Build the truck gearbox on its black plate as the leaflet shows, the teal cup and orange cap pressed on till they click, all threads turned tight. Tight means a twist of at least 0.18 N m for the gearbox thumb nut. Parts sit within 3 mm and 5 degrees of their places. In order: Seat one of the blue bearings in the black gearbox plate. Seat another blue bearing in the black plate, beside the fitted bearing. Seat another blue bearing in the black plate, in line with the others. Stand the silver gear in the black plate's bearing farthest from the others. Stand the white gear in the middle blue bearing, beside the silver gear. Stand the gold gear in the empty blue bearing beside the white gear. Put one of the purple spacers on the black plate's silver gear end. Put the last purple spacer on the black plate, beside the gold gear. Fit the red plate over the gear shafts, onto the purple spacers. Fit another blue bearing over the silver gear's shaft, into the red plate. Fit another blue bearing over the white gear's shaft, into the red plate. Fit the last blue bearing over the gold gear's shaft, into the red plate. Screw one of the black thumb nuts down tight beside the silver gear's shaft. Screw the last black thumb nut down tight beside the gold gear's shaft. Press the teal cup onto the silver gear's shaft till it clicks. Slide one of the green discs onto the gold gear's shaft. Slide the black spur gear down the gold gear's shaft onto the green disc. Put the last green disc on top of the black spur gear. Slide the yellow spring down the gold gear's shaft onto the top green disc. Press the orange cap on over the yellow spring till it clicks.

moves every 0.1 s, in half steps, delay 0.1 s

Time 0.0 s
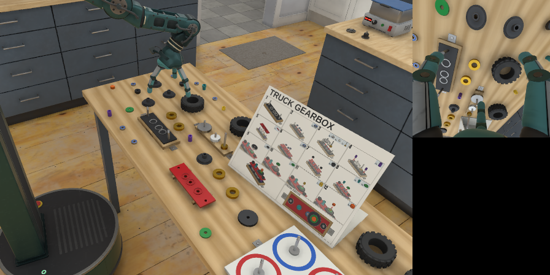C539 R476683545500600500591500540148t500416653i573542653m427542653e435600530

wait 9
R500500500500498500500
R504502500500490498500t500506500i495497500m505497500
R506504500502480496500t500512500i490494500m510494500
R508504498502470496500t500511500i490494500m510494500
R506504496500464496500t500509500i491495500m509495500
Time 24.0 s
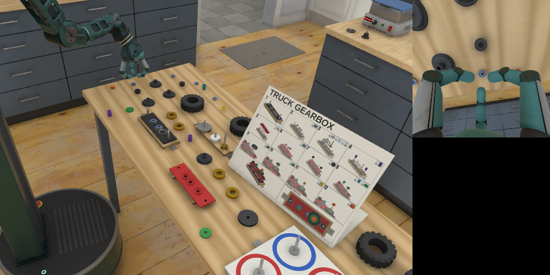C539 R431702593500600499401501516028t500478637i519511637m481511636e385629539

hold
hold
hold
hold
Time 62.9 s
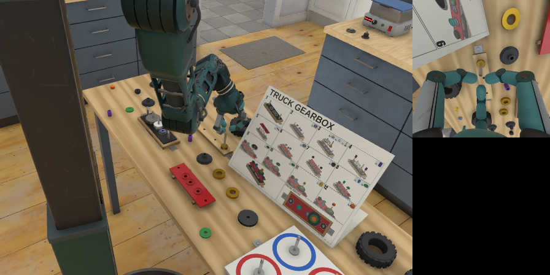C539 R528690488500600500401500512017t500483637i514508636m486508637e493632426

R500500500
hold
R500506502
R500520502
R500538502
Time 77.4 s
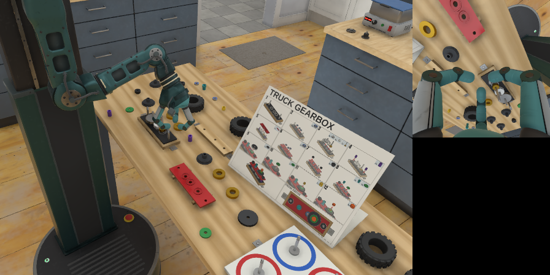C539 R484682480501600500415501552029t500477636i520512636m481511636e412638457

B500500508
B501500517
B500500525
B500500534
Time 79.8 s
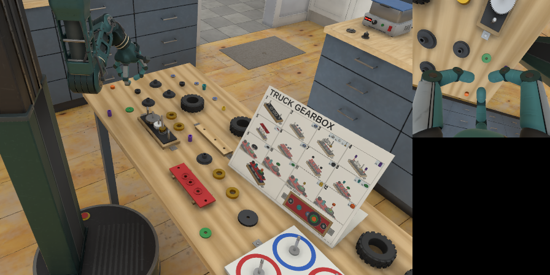C539 R433682550500600500414500448029t500477636i520512636m481511636e420638476

B500500556
B500500549
B500500542
R502500500 B500500534
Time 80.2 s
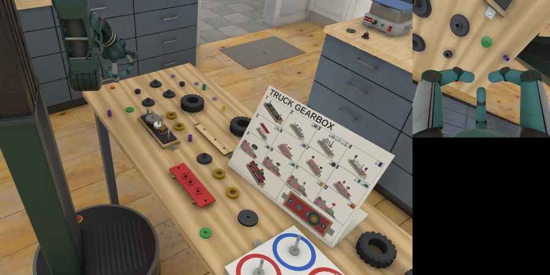C539 R421682554500600500423500436029t500477636i520512636m481511636e419638479

B500500526
B500500518
B500500509
hold
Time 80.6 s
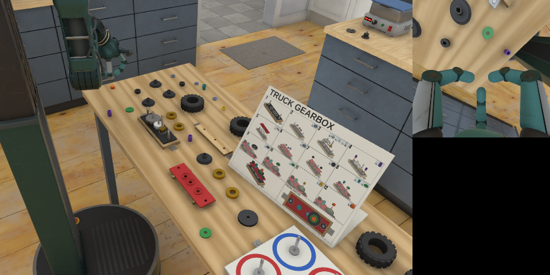C539 R417682555500600500427500432029t500477636i520512636m481511636e419638480

hold
R500504492500504500500 B500500500
R500510482500510500500
R500522466500518500500
R500532452500524500500
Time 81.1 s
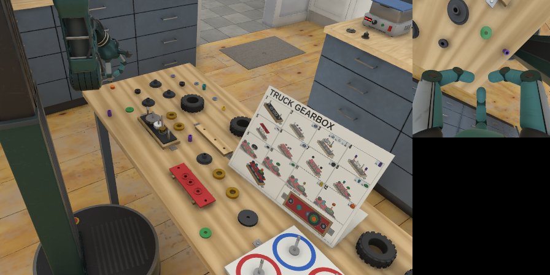C539 R416683553500600500424500435029t500477636i520511636m481511636e419638478

R498542438500530500500
R500548434500532500500
R500550438500532500500
R500546446500528500500
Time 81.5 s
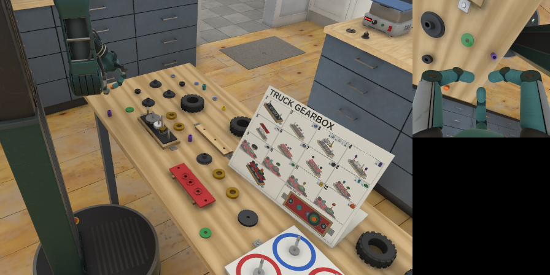C539 R416692541500600501412500453029t500477636i520512636m481511636e423637469

R498534462498520500500
R500522476498512500500
R500510490
hold
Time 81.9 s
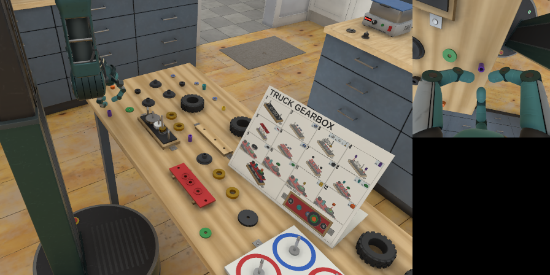C539 R416699533500600500406500465029t500477636i520512636m481511636e425636466

hold
R500514502
R500528504
R502542502
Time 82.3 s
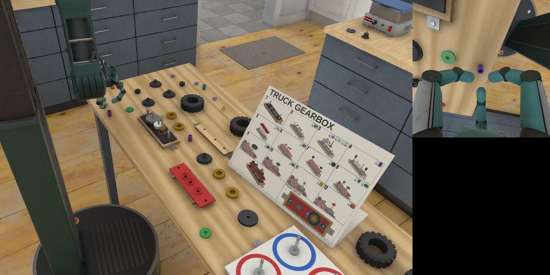C539 R416701533500600500406500465029t500477636i520512636m481511636e424637467

R502546502
R500536502
R500520502
R500508500
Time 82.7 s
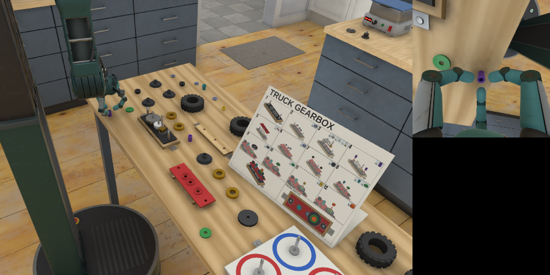C539 R417708534500600500406500465029t500477636i520512636m481511636e424637468

hold
hold
R500500500t500503500i498499500m502499500
Rt500505500i496498500m504498500
hold
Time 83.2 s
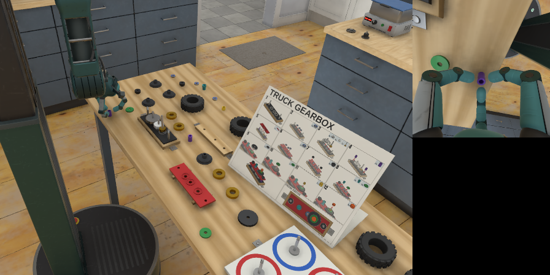C539 R417709534500600500406500465028t500478636i520511636m481511636e424637468

Rt500504500i496498500m504498500
Rt500503500i496498500m504498500
Rt500503500i496498500m504498500
Rt500503500i496498500m504498500
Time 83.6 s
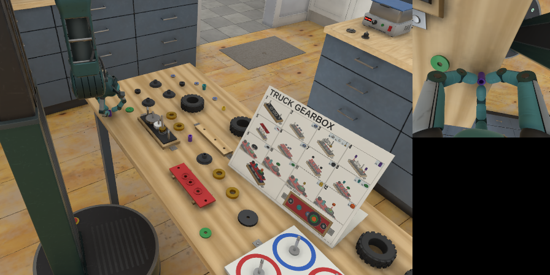C539 R417709534500600500406500465016t500484636i514508636m486508636e424637468

Rt500504500i496498500m504498500
Rt500504500i499500500m501500500
Rt500502498i496497496m504498496
R500500500m505497496
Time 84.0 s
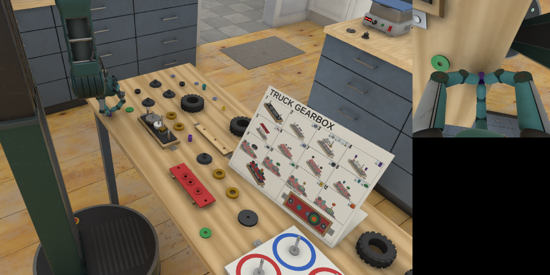C539 R417709534500600500406500465011t500487636i512507636m488507637e424637468

R502490500t500502498i494497497m506497497
R508478498500502500500t500503498
R524466496500506500500t500504498i494497497m506496496
R544458494500512500500
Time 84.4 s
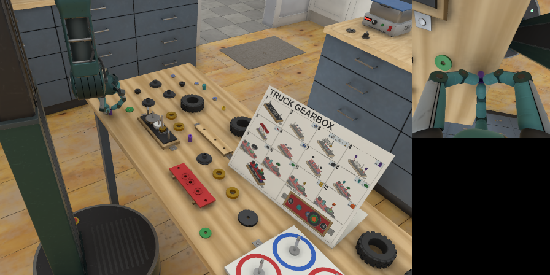C539 R418706534500600500406500465010t500486636i511507636m489506637e424637467

R568452492500518500500t500506497i493496495m508496495
R586448490500522500500
R596448488500524500500t500507496i491495494m509495494
R600452488500524498500t500507495m510494493
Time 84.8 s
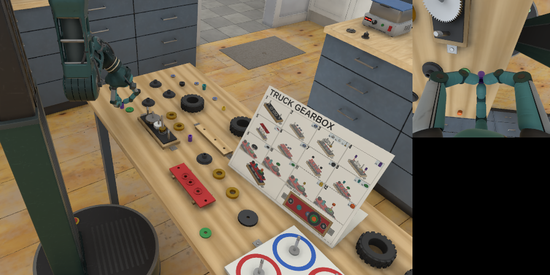C539 R435695532499600500402499480010t500486637i511507637m489506637e419636462

R598460488500522498500t500508494i490494493m510494492
R588470490500518498500
R564480494500512498500t500509494i489493492m511493491
R540488498t500509493i488493491m512493490
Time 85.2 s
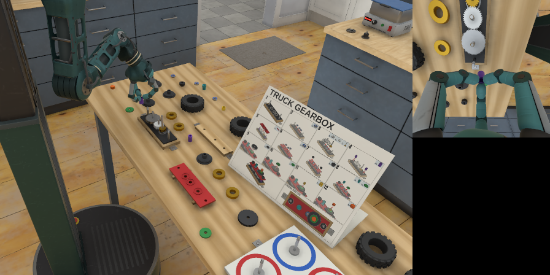C539 R451689529499600500400499492010t500486637i511507637m489506637e414636465

R518494498
R508498500t500510492i487492489m513492489
hold
hold
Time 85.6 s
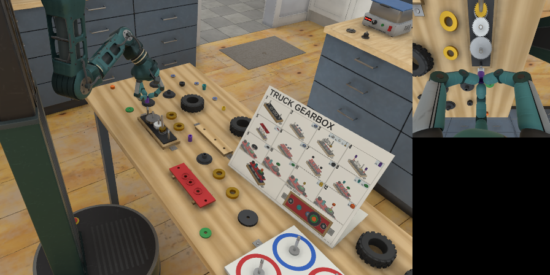C539 R455688529500600500400500493010t500486637i511507637m489506637e414637467

R500500500
R500500500500502500500
hold
hold
R500508500
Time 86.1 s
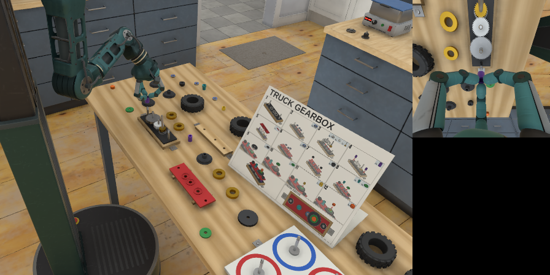C539 R455688529500600500400500494010t500486637i511507637m489506637e414637467

R500516500
R498520500
R498518502
R500516502
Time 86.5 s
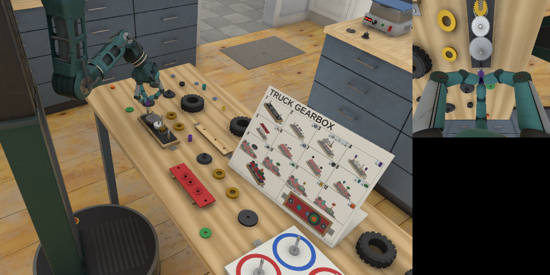C539 R455691529500600500400500494010t500486637i511507637m489506637e414637467

R500516500
R500514500
R500516500
R500524500
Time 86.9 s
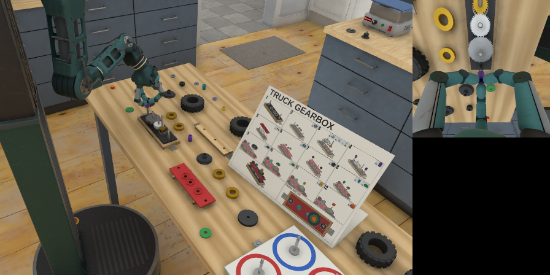C539 R455694529500600500400500494010t500486637i511507637m489506637e414637467

R500536500
R500542500
R500540500
R500530500
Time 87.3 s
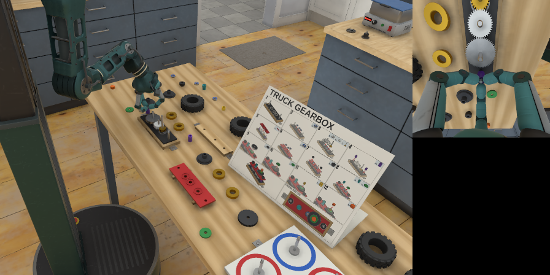C539 R455701529500600500400500494010t500486637i511507637m489506637e414637467

R500518502
hold
hold
R500508500t500508495i490494493m510494493
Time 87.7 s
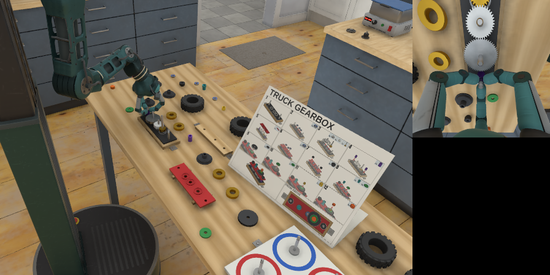C539 R455704529500600500400500494010t500486636i512507637m489506637e414637467

Rt500503498i496498498m504498498
Rt500499500i501500500m499500500
R498504500t500498500
R498502500t500497500i502501500m498501500
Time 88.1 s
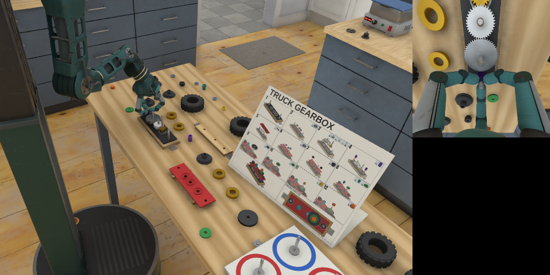C539 R455704530500600501400500494011t500486636i512507636m489507636e414637467

R500498500t500497500i503501500m497502500
R500486500t500494500i506503500m494503500
R500472500t500493500i507504500m493504500
R500454500i505503500
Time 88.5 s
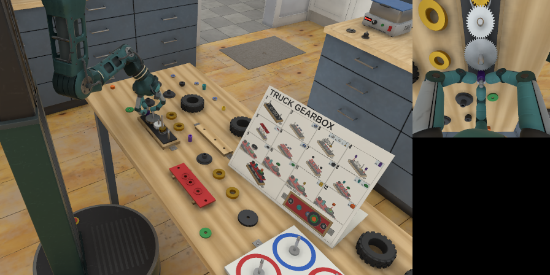C539 R455702530500600500400500494021t500481636i516509636m485509636e414637467

R502442498t500498500
R514440490500506500500
R530446480498514500500
R550452466498524500500
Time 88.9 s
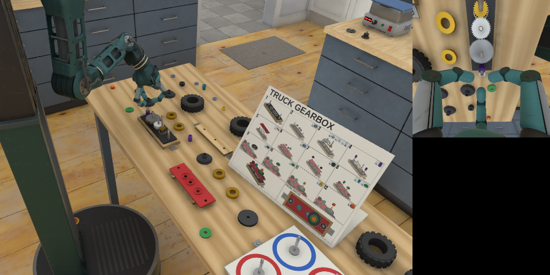C539 R456691528500600501400500497029t500477636i520511636m480511636e413637466

R568454454500532500500
R580458446500536500500
R584464440498538500500
R588482440498536500500
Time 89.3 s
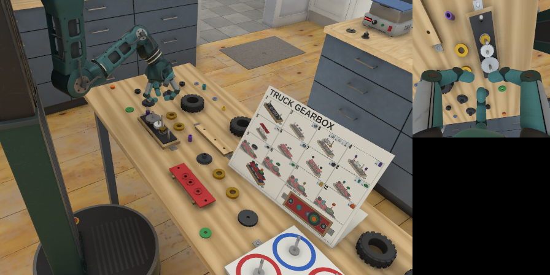C539 R470682519500600501402500519029t500477636i520511636m480511636e412637471

R588504440498534500500
R580540446498528498500
R570566452498522498500
R558576460500518498500
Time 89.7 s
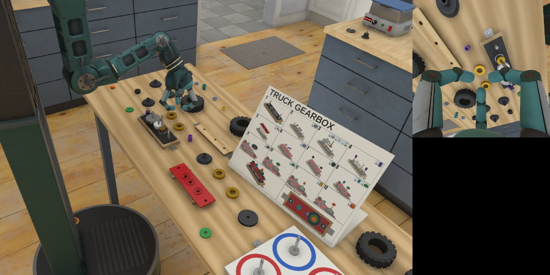C539 R489687506499600500409499542029t500477636i520511636m480511636e417638479

R550570466500514498500
R536552476500510498500
R522532486
R510516494500502498500
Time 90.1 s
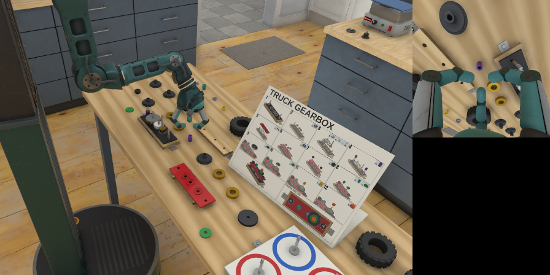C539 R497698500499600501413499549029t500477636i520511636m480511636e422638481

R502506498
hold
hold
R498514500
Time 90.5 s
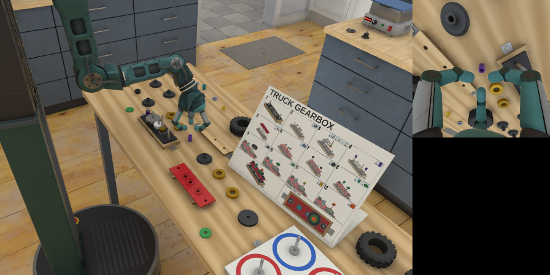C539 R497699500500600501413500549029t500477636i520511636m480511636e422638481

R498530500
R498544498
R500546498
R500536500
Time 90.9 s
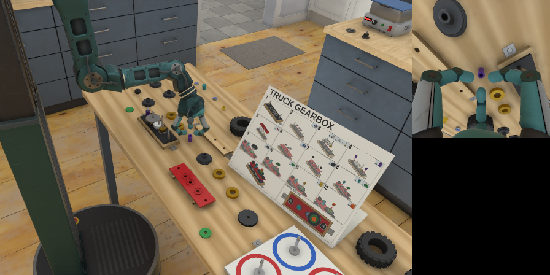C539 R497707500500600500413500549029t500477636i520511636m480511636e422638482

R500522500
hold
R500502500
hold
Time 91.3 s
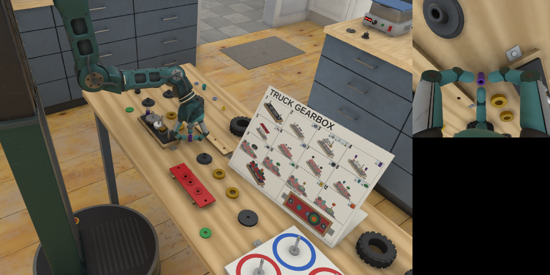C539 R497709500500600501413500549029t500477636i520511636m480511636e423638482

R500500500498500500500
hold
hold
Rt500504500i498499500m502499500
Rt500506500i496498500m504498500
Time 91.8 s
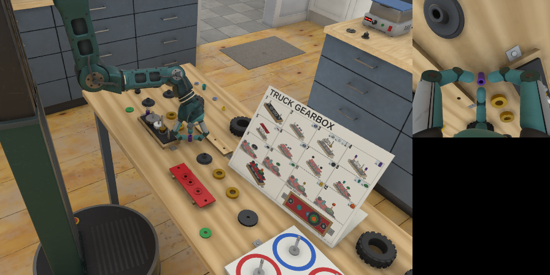C539 R497709500500600500413500549029t500477636i520511636m480511636e423638482

Rm504498500
Rt500504500i496498500m504498500
Rt500503500i496498500m504498500
Rt500503500i496498500m504498500
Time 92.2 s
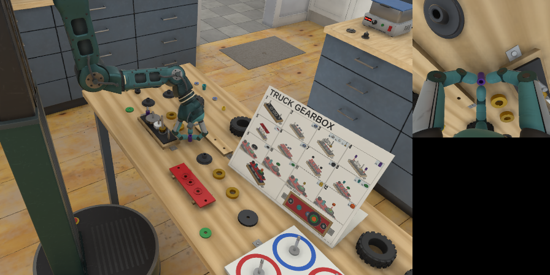C539 R497709500500600500413500549019t500483636i516509636m484509636e423638482

Rt500503500i496498500m504497500
Rt500504500i496498500m504497500
Rt500499500i499500500m501500500
Rt500502498i495497496m505497496
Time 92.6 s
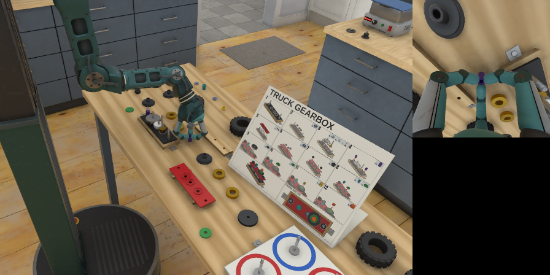C539 R497709500500600500413500549011t500487637i512507637m488507637e423638482

Rt500506495i490494492m510494492
Rt500508494i489494491m511494491
R500498500i490494493m509495493
R498490500i489494492m510494492
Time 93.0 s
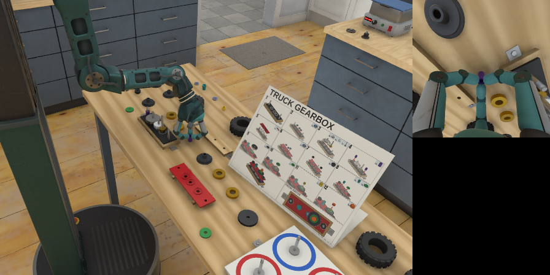C539 R497709500500600500413500549010t500486636i512507636m489506636e423638482

R496476500500502500500t500507495i490494493m509494493
R488460498500508500500t500506496i492495494m507495494
R474446494500514500500
R456436488500522500500
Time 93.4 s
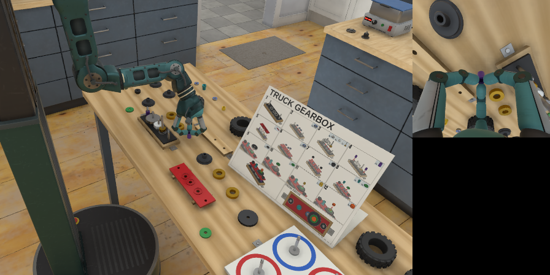C539 R495703500500600500415500552010t500486636i512507636m489506636e421638481

R444432486500528500500i491494493m509495494
R436442484500534500500t500508495i490493492m510494492
R436458486500534502500t500509494i488493491m511493491
R450474488500526502500
